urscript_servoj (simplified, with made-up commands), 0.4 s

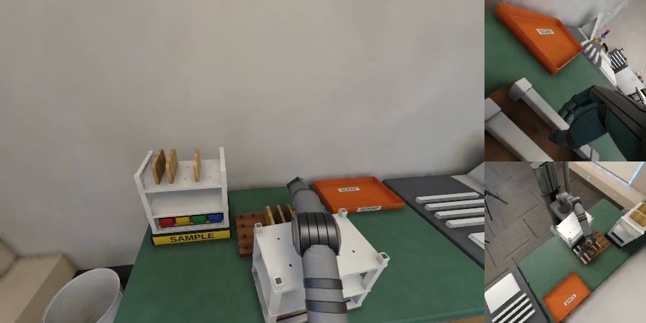R joints 8 53 -10 64 -33 59 94, 579 -225 798, 0 0 -100, 0 -100 0, 25, tips 13 20 105, 17 58 106, 3 58 105. Torso joints 443. Base. Camera 29 148 1439, 85 -10 -52, -12 -99 0
servoj([0.1362, 0.9260, -0.1661, 1.1173, -0.5847, 1.0293, 1.6326])
rq_move(175)
set_thumb([0.013, 0.020, 0.105])
set_index([0.017, 0.058, 0.106])
set_middle([0.003, 0.058, 0.105])
set_torso([0.443])
set_base([0.000, 0.000, 0.0000])

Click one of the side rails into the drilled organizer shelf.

servoj([0.1355, 0.9292, -0.1663, 1.1158, -0.5848, 1.0282, 1.6342])
rq_move(218)
set_thumb([0.013, 0.028, 0.105])
set_index([0.017, 0.049, 0.105])
set_middle([0.003, 0.052, 0.105])
